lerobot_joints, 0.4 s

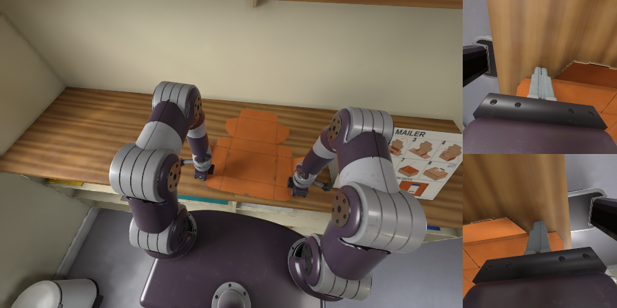R joints -1 24 50 101 -41 7 -48, 347 -201 13, 0 -8 -100, -100 -1 0, 0. L joints 0 23 51 103 -62 7 -28, 339 213 13, 1 10 -99, 100 1 1, 0. Torso joints 763. Base. Head 12 58. Camera 9 13 785, 52 11 -85, 21 -98 0
{"right_j1.pos": -1.4, "right_j2.pos": 23.9, "right_j3.pos": 50.0, "right_j4.pos": 100.7, "right_j5.pos": -41.1, "right_j6.pos": 7.4, "right_j7.pos": -48.5, "right_grip.pos": 0, "left_j1.pos": 0.5, "left_j2.pos": 23.1, "left_j3.pos": 50.6, "left_j4.pos": 102.6, "left_j5.pos": -61.7, "left_j6.pos": 6.6, "left_j7.pos": -28.1, "left_grip.pos": 0, "t1.pos": 763.2, "forward.pos": 0.0, "left.pos": 0.0, "turn_left.pos": 0.0, "pan.pos": 11.8, "tilt.pos": 57.7}

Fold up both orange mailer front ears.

{"right_j1.pos": -1.8, "right_j2.pos": 24.5, "right_j3.pos": 48.2, "right_j4.pos": 102.6, "right_j5.pos": -39.8, "right_j6.pos": 6.4, "right_j7.pos": -49.5, "right_grip.pos": 0, "left_j1.pos": 0.2, "left_j2.pos": 23.7, "left_j3.pos": 48.4, "left_j4.pos": 104.5, "left_j5.pos": -60.9, "left_j6.pos": 5.5, "left_j7.pos": -28.8, "left_grip.pos": 5, "t1.pos": 762.7, "forward.pos": 0.1, "left.pos": 0.2, "turn_left.pos": 0.0, "pan.pos": 11.8, "tilt.pos": 57.7}
